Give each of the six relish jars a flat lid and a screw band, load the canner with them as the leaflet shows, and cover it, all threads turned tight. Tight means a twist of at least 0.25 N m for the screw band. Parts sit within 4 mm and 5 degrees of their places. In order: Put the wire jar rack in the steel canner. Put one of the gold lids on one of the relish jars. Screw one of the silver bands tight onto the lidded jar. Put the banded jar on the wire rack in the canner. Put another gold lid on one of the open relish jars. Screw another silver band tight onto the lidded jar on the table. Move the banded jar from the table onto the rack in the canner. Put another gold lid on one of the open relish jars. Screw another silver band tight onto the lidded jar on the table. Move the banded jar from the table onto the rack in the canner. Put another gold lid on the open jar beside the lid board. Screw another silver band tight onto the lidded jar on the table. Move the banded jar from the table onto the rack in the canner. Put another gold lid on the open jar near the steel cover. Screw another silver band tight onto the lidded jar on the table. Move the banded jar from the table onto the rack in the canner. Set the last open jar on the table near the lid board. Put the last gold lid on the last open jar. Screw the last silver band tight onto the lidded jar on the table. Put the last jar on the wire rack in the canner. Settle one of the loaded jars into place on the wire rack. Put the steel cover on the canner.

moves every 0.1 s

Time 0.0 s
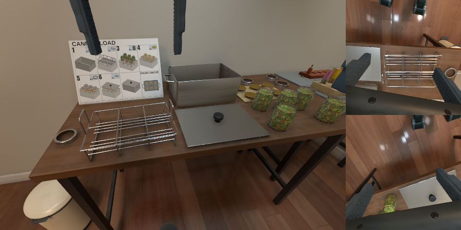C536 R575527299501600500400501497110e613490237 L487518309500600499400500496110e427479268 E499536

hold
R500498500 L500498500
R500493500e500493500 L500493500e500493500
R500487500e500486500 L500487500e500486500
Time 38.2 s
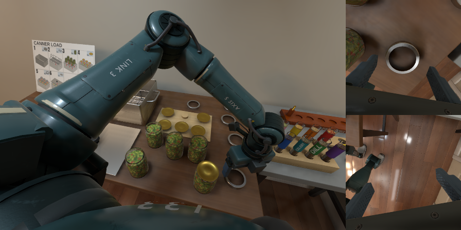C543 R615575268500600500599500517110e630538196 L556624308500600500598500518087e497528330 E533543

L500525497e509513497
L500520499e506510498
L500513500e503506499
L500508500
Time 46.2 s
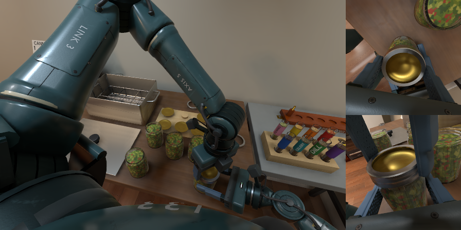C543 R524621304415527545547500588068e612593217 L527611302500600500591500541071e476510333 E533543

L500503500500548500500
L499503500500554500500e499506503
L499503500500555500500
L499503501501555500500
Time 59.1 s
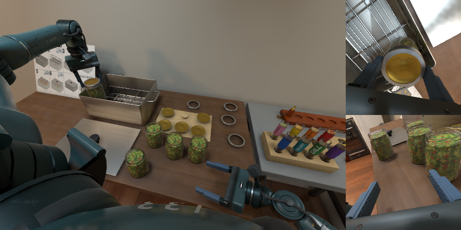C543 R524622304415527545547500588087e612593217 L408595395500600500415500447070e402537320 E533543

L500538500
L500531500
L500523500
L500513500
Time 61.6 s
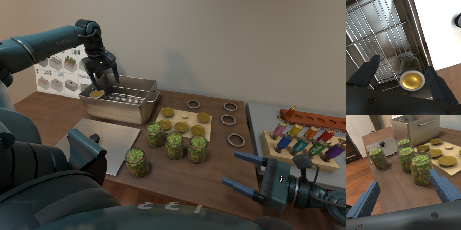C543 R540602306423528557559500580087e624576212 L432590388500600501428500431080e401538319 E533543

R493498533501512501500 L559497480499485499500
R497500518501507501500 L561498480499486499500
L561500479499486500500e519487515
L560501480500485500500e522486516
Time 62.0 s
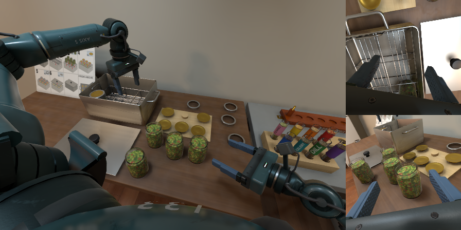C543 R538601315430526566568500573087e624569222 L458589379499600500444500417080e407534324 E533543

L560500480500485499500e526486517
L560500480500485499500e531486518
L560501480500485499500e535486518
L560504479499485499500e538487517
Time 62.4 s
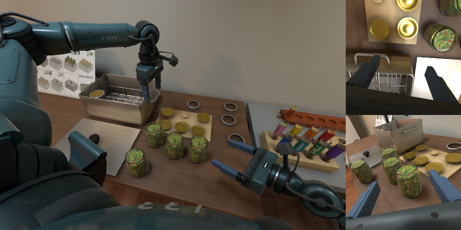C543 R538602315430526566569500573087e624569222 L483589371499600500464500407080e420528332 E533543

L559507480499485499500
L557514481500486499500
L555522481500487499500
L551530483500487499500
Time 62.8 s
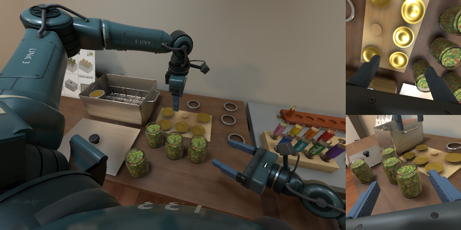C543 R538602315430526566569500573087e625569222 L508595363499600500484500401080e439526339 E533543

L548537484500488499500e546508509
L543540486500490499500
L537539488501491499500
L528533491501493499500
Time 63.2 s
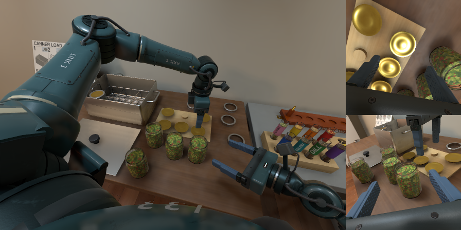C543 R538602315430526566569500573087e624569222 L527612357500600500500500400080e458531343 E533543

L518522495500495500500
L510512498500497500500
hold
L501501500
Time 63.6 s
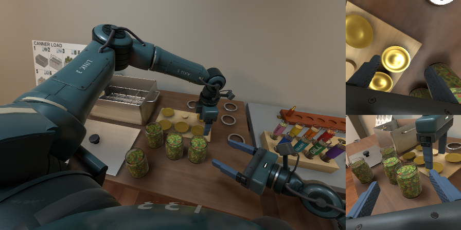C543 R538602315430526566568500573087e624569222 L532618355499600500505500400080e464535343 E533543

hold
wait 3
L499501501
hold
hold
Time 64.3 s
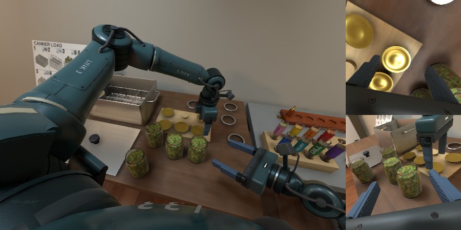C543 R538602315430526566568500573087e624569222 L532618355500600500505500400080e464535343 E533543

hold
L496506503
L492513507
L491522508
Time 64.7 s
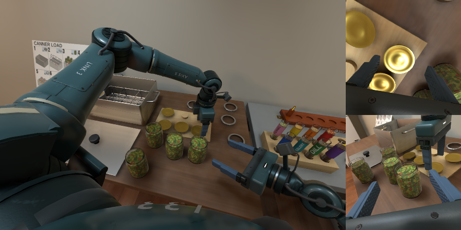C543 R538602315430526566568500573087e624569222 L530622357500600500505500400080e463536343 E533543

L492526507
L495522504
L498514502
L501506500
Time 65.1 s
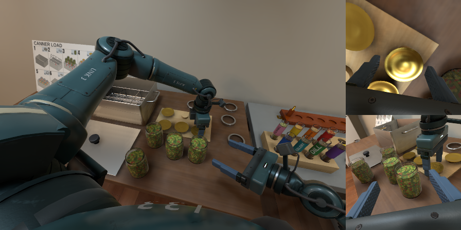C543 R538602315430526566568500573087e624569222 L528630358500600500505500400080e463541343 E533543

hold
hold
L500500500500500500470
hold
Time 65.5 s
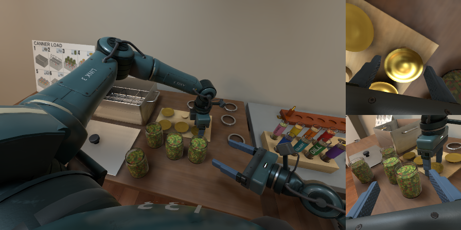C543 R538602315430526566568500573087e624569222 L528630359500600500505500400072e464541343 E533543

hold
hold
hold
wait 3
L500492499
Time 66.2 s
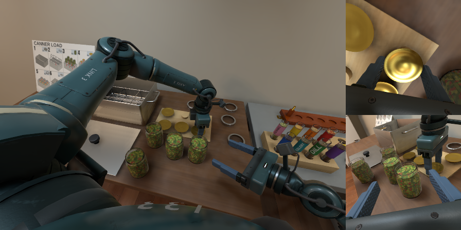C543 R538602315430526566568500573087e624569222 L528630358500600500505500400064e464541343 E533543

L500481498500499500500
L499465495500496499500
L498452490500492500500e489472498
L497443482500486500500e487464495
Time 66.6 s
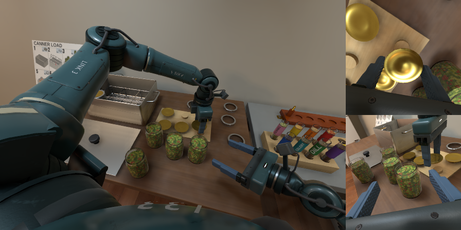C543 R538602314430526566568500573087e624569222 L528616356500600500511500401064e460534343 E533543

L496444474499479500500
L494458461499468500500
R500499501 L492474450499460501500
L492488446499458501500
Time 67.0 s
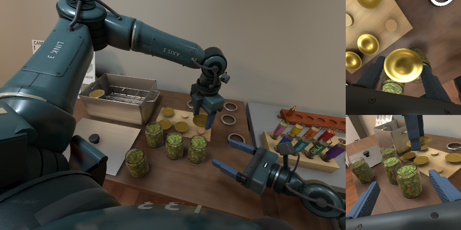C543 R538601315430526566568500573087e625569222 L526598340500600500553500415064e454521340 E533543

L493497450499461500500
L495501463499470500500e504488496
L497501477500481500500
L498501489500491500500
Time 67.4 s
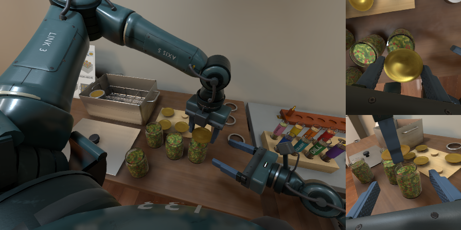C543 R538601315430526566568500573087e625569222 L524597324500600500584500446064e455515338 E533543

hold
L500500500
hold
hold
hold
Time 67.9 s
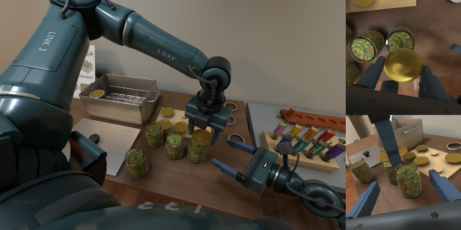C543 R538601315430526566568500573087e625569222 L524597323500600500585500448064e455515338 E533543

L500504503
L501510507
L501517512
L501523515
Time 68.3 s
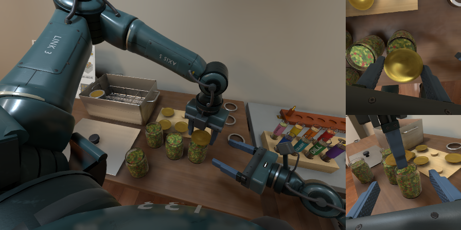C543 R538601315430526566568500573087e625569222 L524602327500600500585500448064e456518339 E533543

L500522511
L500518505
L500511502
L500506501
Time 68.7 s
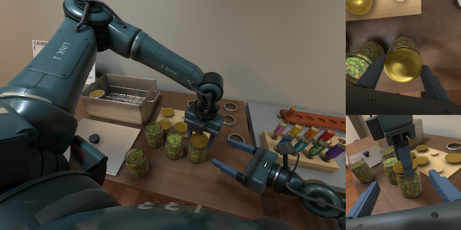C543 R538601315430526566568500573087e625569222 L524609329500600500585500448064e457522341 E533543

L500502500
L500501499500500500516
hold
hold
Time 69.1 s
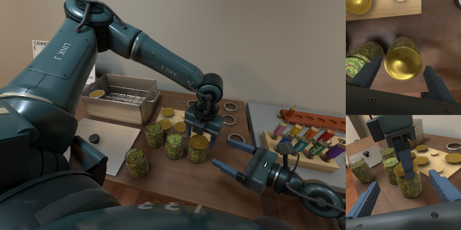C543 R538601315430526566568500573087e625569222 L524609329500600500585500448080e457522341 E533543

hold
hold
hold
L501492501500499500500
L505484503500497500500
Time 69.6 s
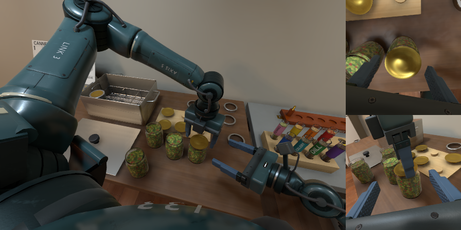C543 R538601315430526566568500573087e625569222 L524607329500600500586500449080e457522340 E533543

L520482509500489500503
L538485516500479500505
L552491522500472500500e546499494
L558499525500468500500e554506492
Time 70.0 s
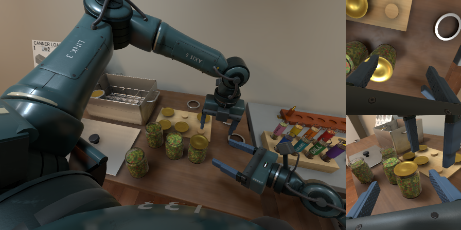C543 R538601315430526566569500573087e625569222 L541602337499600500598501479085e469520339 E533543

L559510526500467499500e556516490
L556520525500469499504
L548531521500474499500
L538537517501479499500
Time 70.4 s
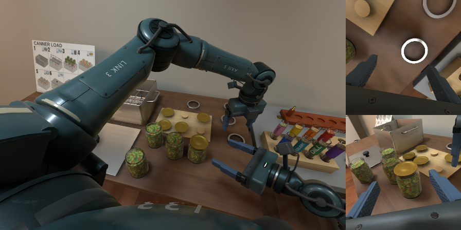C543 R538602315430526566569500573087e624569222 L563612347500600499598501522089e492531334 E533543

L524532511501486499500
L513522506501492499500
L506511504
hold
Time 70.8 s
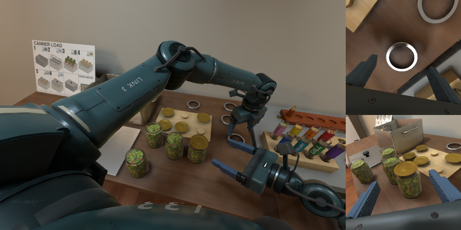C543 R538602315430526566568500573087e624569222 L569620350500600500595500532089e501540330 E533543

hold
L499500500
hold
hold
